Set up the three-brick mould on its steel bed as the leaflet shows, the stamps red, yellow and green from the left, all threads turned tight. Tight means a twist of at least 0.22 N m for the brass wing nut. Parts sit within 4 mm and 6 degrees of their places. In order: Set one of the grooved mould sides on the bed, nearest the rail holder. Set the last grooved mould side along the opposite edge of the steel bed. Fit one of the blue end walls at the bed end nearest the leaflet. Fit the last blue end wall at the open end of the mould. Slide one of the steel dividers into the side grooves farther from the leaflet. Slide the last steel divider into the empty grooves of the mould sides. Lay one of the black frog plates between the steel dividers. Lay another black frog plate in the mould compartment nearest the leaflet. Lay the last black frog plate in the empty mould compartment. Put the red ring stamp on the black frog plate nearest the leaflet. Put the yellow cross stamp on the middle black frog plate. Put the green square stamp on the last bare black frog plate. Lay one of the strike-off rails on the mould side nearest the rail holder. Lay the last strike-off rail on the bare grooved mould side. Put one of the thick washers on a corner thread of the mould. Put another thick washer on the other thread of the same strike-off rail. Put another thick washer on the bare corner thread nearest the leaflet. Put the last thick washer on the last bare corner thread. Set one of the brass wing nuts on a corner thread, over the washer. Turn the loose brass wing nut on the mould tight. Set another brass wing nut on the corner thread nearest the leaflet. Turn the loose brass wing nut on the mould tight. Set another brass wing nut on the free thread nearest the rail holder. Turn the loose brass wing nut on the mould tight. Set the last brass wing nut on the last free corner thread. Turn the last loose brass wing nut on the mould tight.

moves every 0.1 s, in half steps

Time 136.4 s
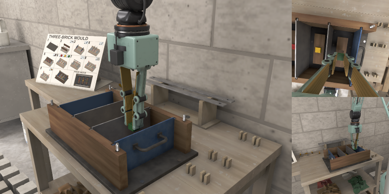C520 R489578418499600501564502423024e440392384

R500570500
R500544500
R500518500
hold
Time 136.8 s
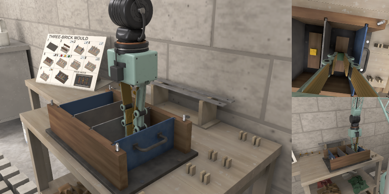C520 R489589418500600500564500423024e446398389

hold
hold
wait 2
R500504500
R500508500
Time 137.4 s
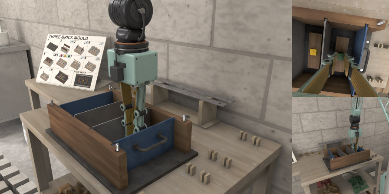C520 R489589418500600500564500423024e447398389

R501510499
R500510500
R500510500
R500510500
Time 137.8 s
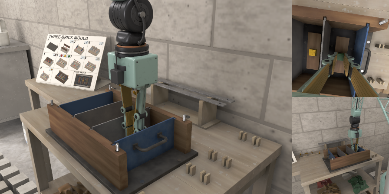C520 R489591418500600500564500423024e448399390

R500510500
R500510500
hold
hold
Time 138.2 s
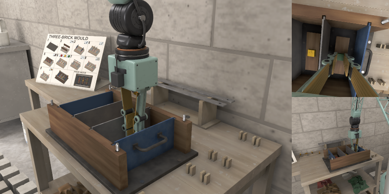C520 R489593418500600500564500423024e449401391

R500500500500500500510
hold
hold
hold
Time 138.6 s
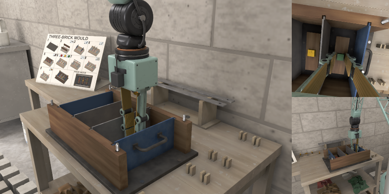C520 R489593418500600500564500423034e449401391

R500498500
R500488500
R500472500
R500446500
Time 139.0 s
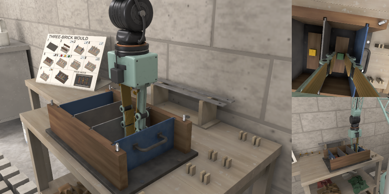C520 R489590418500600500564500423034e447399390

R501424504500498500500
R510412516500482500500
R520416534499462501500
R532432555499448501500
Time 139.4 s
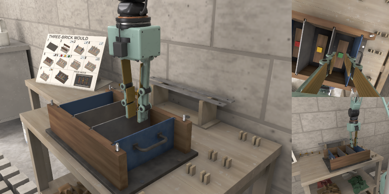C520 R492572422500600500576500435034e437390384

R542446574499442501500
R550462585499442501500
R556474594501444501503
R557486598503446500500
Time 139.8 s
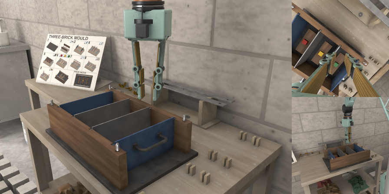C520 R502564440499600499595501470037e438393390

R559492599501448499500
R557496601501448499500
R557496601503448500500
R559496599504450499500
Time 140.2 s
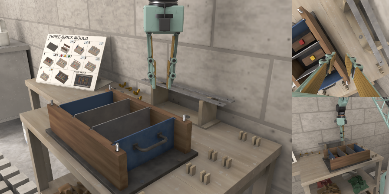C520 R514562460498600498600502507037e444402401

R559496600506454497500
R557498598504460496500
R554498592503464497503
R547502585503464497500
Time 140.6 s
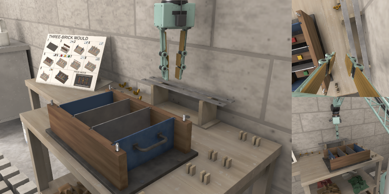C520 R525561480498600498594502534040e450414412

R543504572504464499500
R536506557506462497500
R528510545506460497500
R514512528503466497500
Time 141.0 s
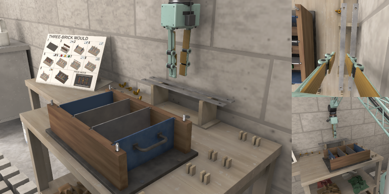C520 R531562491499600499581502559040e455423419

R508510514503478497500
hold
R501502501
R500502500501500499500
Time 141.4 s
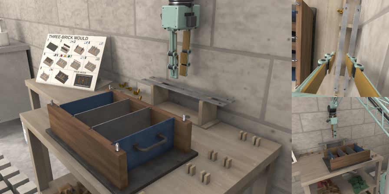C520 R532563492500600500577500564040e456424420

hold
hold
R500508500
R499518501
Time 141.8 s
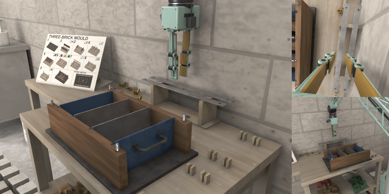C520 R532564492500600500577500564040e456424420

R499538501
R499550501
R500554500
R500546500
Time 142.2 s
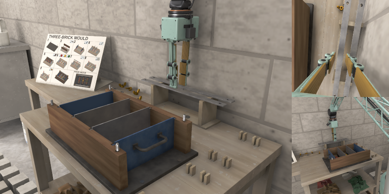C520 R531573492500600500577501564040e458428422

R500532500
R500524500
R500512500
hold
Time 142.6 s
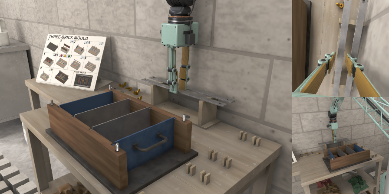C520 R531578492500600500577500564040e459430424

hold
R500498500500500500474
hold
hold
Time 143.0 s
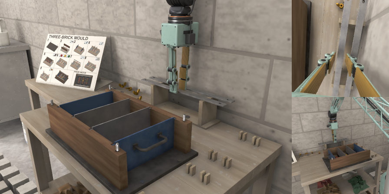C520 R531578492500600500577500564036e459430424

hold
hold
hold
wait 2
R500490500
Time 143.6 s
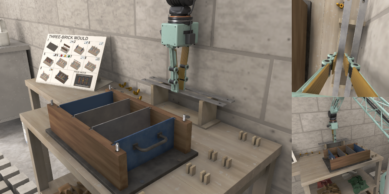C520 R531578492500600500577500564023e459430424

R497478497
R480462483
R461456466
R442458447
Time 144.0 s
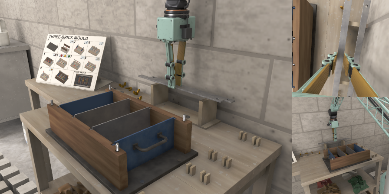C520 R526571487501600501577499564023e455424420

R430468434
R421480429
R420486427
R420488427
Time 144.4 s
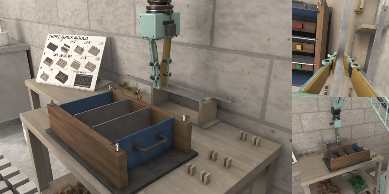C520 R511568473502600501577498564023e445409411

R421490429
R427494434
R438498443
R458504460
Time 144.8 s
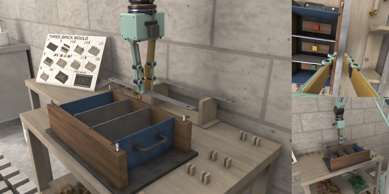C520 R497567460501600501577498564023e437399403

R476508479
R492508491
hold
hold
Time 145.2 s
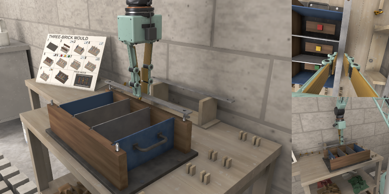C520 R495569458500600500577500564023e436398402

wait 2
R500500503
R500502503
R500504503
R500504500
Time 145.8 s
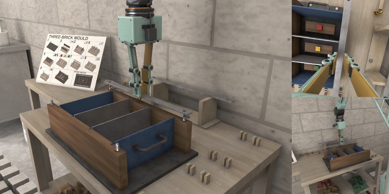C520 R495570458500600500577500564023e437399403

R500504500
R500506500
R500506500
R499508499
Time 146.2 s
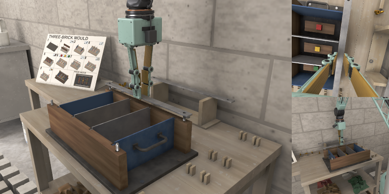C520 R495571458500600500577500564023e437399404

R499508499
R500510500
R500508500
R500508500
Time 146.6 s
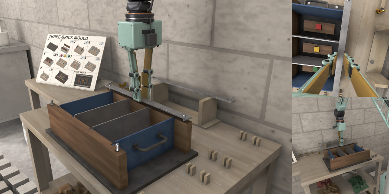C520 R495574458500600500577500564023e438401405

R500508500
R500508500
R500506500
R500504500
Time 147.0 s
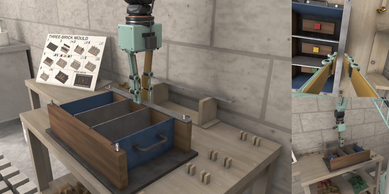C520 R495576458500600500577500564023e439402405

R500502500
hold
hold
R500502500500500500510
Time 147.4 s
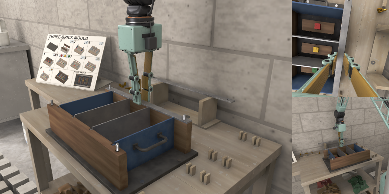C520 R495576458500600500577500564023e439402406

R500502500500500500504
hold
hold
hold
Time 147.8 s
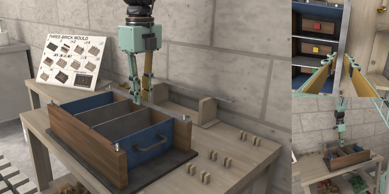C520 R495576458500600500577500564028e439402406

hold
R497498497
R493498496
hold
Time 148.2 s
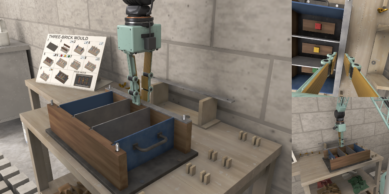C520 R494576458500600500577500564028e439401405

R503498503
R508498506
R511500509
R504502504
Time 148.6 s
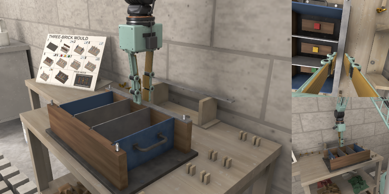C520 R495576459500600499577501564028e439402406

R497502497
R496500496500500500506
hold
hold
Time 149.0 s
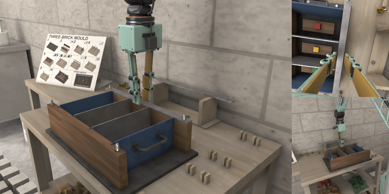C520 R495576458500600499577501564034e439402406

hold
R500494500
R499484501
R510472510504500496500
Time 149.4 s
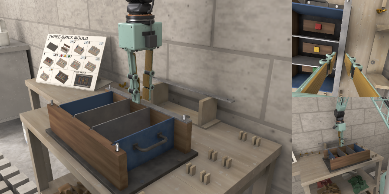C520 R495574458499600499577501564034e439401405

R528464526507500490500
R551464543510500487500
R567470560510500487500
R579480569510500487500
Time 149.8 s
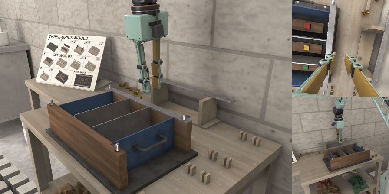C520 R506567468507600506577491563034e438400404

R580486573509500489500
R580488573509500489500
R581490571509500489500
R577492567509500489500
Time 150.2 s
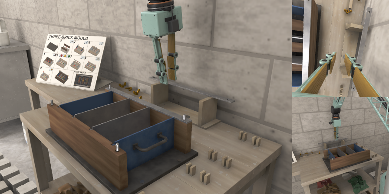C520 R522564483513599510576484563034e443407410

R570496563510500490500
R559496551510500490500
R549500541509500489500
R539500534509500489500
